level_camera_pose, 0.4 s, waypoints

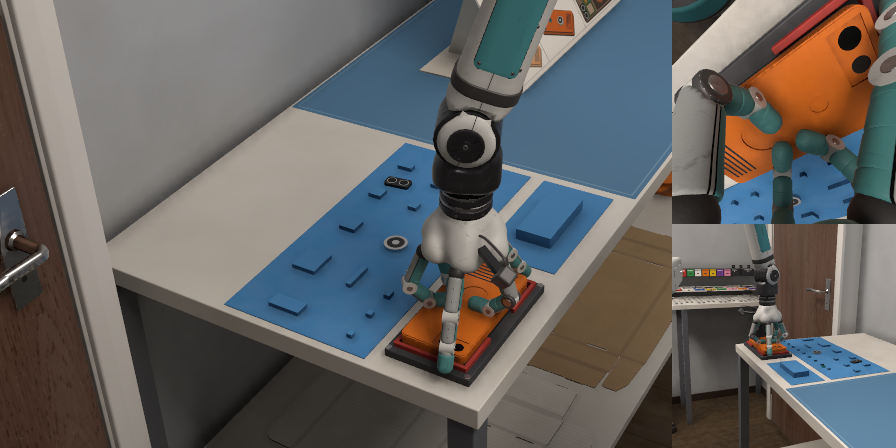R 98 855 1051, -3 100 2, -83 -3 55, 19, tips 0 -16 125, 100 -32 140, 11 14 124, -12 14 124, -101 -33 140. Base. Camera 874, -4 57 82, 100 6 0
R524714513497600502417497555019t500500500i500500500m500500500r500500500l500500500 B500500500

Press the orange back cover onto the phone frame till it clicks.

R526715512500600500417500555037t500490508i500500499m505507508r496508508l496499497
